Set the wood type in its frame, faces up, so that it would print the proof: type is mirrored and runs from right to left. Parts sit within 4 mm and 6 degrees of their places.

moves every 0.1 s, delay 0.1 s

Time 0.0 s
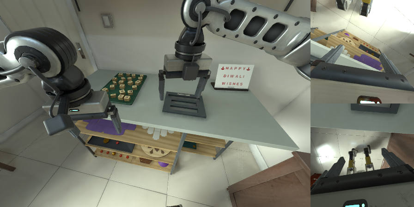C542 R522556318500600500600500510110e590519302 L460569292500600500401500490110e391529275 E494542

hold
B501500503
B504500509
B508500518
B512500528
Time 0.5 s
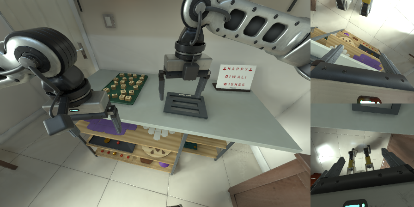C542 R522556318500600500600500510110e590519301 L460569292500600500401500490110e391529276 E494542

B516501538
R499500500 L499500500 B520501546
B523501553
R499500501 B526501559
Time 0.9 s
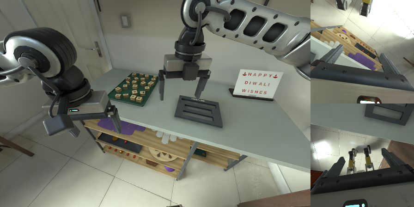C542 R522556318500600500600500510110e591519299 L460569292500600500401500490110e392529276 E494542

B528502565
B530502571
B532502575
B533502578
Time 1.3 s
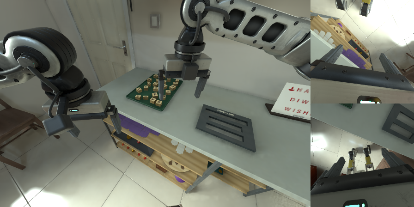C542 R522556318500600500600500510110e592519298 L460569292500600500401500490110e393529277 E494542

B534503580
R499500500 L499500499 B534503581
B534503580
B534502579
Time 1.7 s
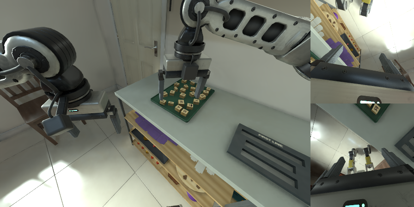C542 R521556318500600500600500510110e592519297 L460569292500600500401500490110e393529277 E494542

L500500500 B533502577
B531502573
B529502568
R500500499 B527502562
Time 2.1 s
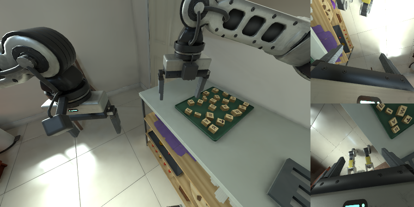C542 R521556318500600500600500510110e592519298 L460569292500600500401500490110e393529276 E494542

B524501556
B521501549
L501500500 B517501541
B513501533
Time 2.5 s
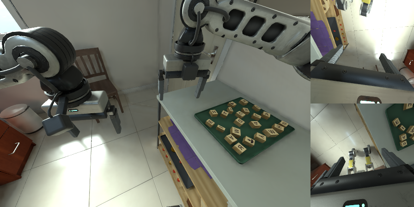C542 R521556318500600500600500510110e591519299 L460569292500600500401500490110e392529276 E494542

R501500499 B510500524
B506500514
R502500500 L501500500
B500500497
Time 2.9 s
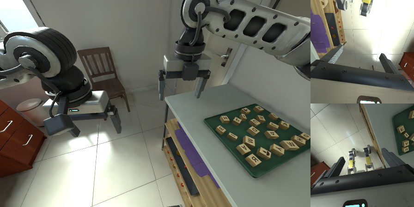C542 R522556317500600500600500510110e590519301 L460569292500600500401500490110e391529275 E494542

B500500492
B500500487
B500500482
B500500477
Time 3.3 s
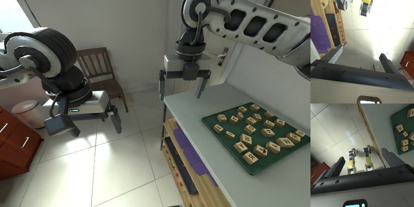C542 R522556318500600500600500510110e590519302 L460569292500600500401500490110e391529275 E494542

B500500472
B500500467
L501500500 B501500462
B501500457
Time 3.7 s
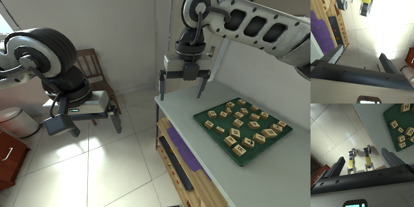C542 R522556318500600500600500510110e589519303 L460569292500600500401500490110e390529274 E494542

R501500500 B500500453
B500500449
B500500445
B500500441
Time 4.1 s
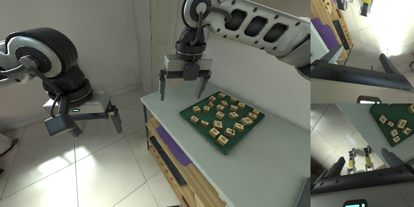C542 R522556318500600500600500510110e588519304 L460569292500600500401500490110e390529273 E494542

B500500437
B500500433
B500500430
B500500428
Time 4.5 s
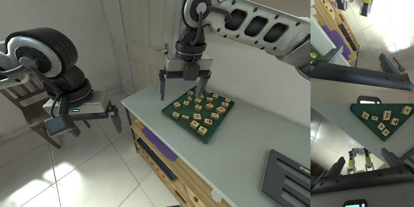C542 R522556317500600500600500510110e590519302 L460569292500600500401500490110e391529276 E494542

B500500425
B500500423
B500500420
B500500418
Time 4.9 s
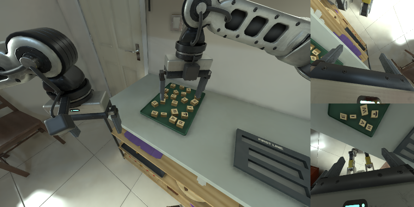C542 R522556317500600500600500510110e590519302 L460569292500600500401500490110e391529276 E494542

L501500501 B500500417
B500500416
L500500500 B500500415
B500500415
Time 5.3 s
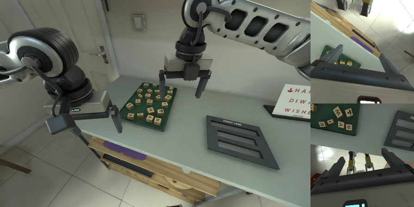C542 R522556317500600500600500510110e590519301 L460569292500600500401500490110e392529276 E494542

B500500414
B500500414
B500500415
B500500415
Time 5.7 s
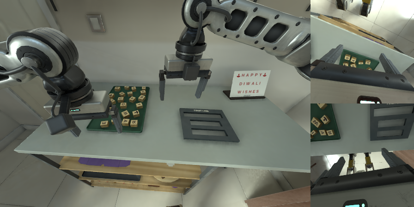C542 R522556317500600500600500510110e587519304 L460569292500600500401500490110e390529272 E494542

B500500416
B500500418
B500500419
B500500421
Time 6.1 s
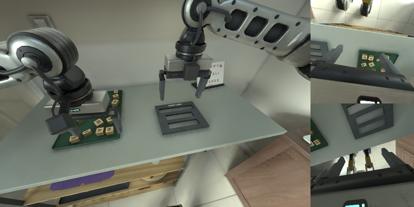C542 R522556317500600500600500510110e588519304 L460569292500600500401500490110e390529272 E494542

B500500423
B500500426
B500500428
B500500432
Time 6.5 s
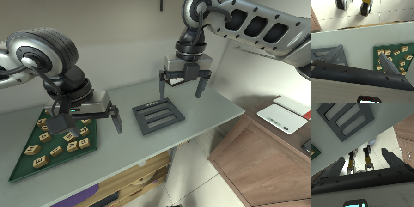C542 R522556317500600500600500510110e588519304 L460569292500600500401500490110e390529273 E494542

B500500435
B500500438
B500500442
B500500446
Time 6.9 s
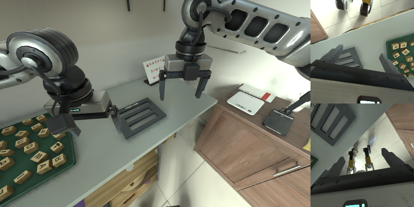C542 R522556317500600500600500510110e588519303 L460569292500600500401500490110e390529273 E494542

B500500450
B500500454
B500500459
L499500499 B500500464
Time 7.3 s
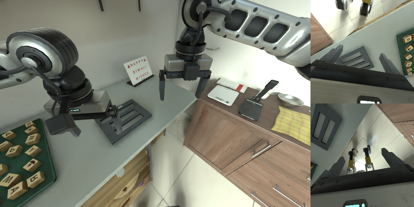C542 R522556317500600500600500510110e589519303 L460569292500600500401500490110e391529274 E494542

B500500469
R499500500 B500500473
B500500478
B500500484
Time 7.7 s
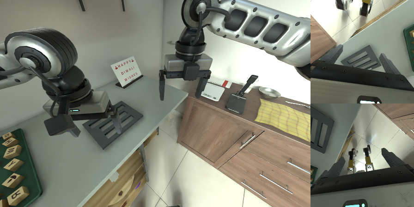C542 R522556318500600500600500510110e590519302 L460569292500600500401500490110e391529275 E494542

B500500489
B500500494
hold
hold
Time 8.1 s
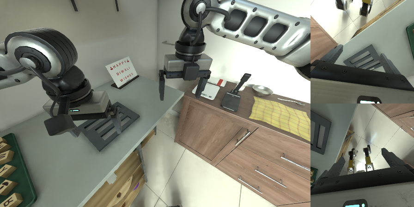C542 R522556318500600500600500510110e590519302 L460569292500600500401500490110e391529276 E494542

E501500
E515499
E541497
E575494
E606492
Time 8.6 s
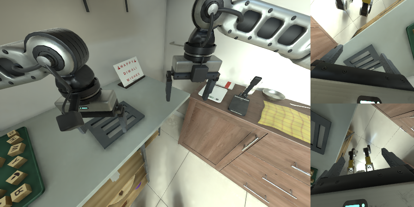C541 R534556314500600500600500495110e599519288 L469569297500600500400500504110e399529291 E503541

E629490
E638489
E633489
E614491
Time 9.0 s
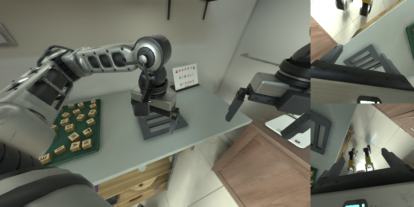C539 R571557288500600500586500448110e616520234 L506570304500600500414500551110e441530332 E531539

E584494
hold
hold
hold
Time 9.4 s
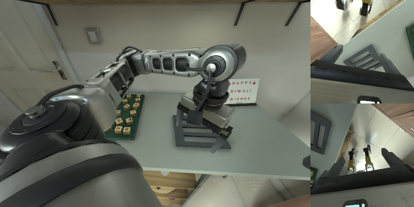C537 R588558259500600500562500422110e611520194 L533571298500600500437500578110e481530346 E552537

hold
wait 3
L499500503
L497499509500499500500
L492497521500496499500
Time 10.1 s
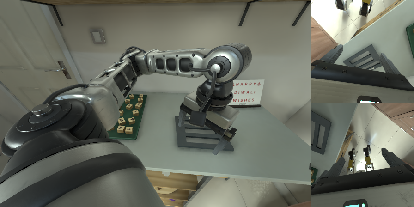C537 R588558259500600500562500421110e611520193 L533571298500600500438500578110e482530346 E552537

L486495533501494498500
L478494544501492498500
L471493551501491498500
L464492554501490498500
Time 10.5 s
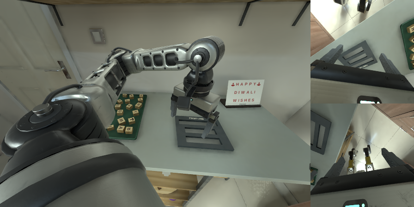C537 R588558259500600500562500421110e611520193 L525568314503600501430501572110e459532347 E552537

L458492553501490498500
L453492549501490498500
L449492546501490498500
L445492542501490498500
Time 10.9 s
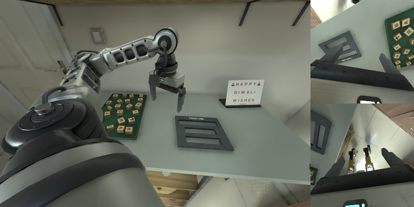C537 R588558259500600500562500421110e611521193 L509565334506600502422503562110e438533341 E552537

L441492537501490498500
L437492532501489498500e455505462
L434492527501489498500
L432493521500490497500e464498454
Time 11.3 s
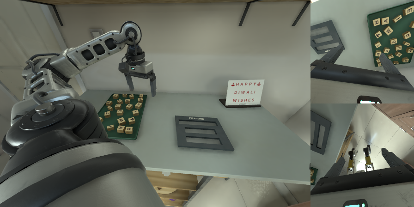C537 R588557259500600500562500421110e611520193 L483561350509600504413506549110e416534325 E552537

L431492515500490497500e467483449
L431492508501490498500e473481449
L435492503501491498500e480485453
L447493500500492498500e487491464
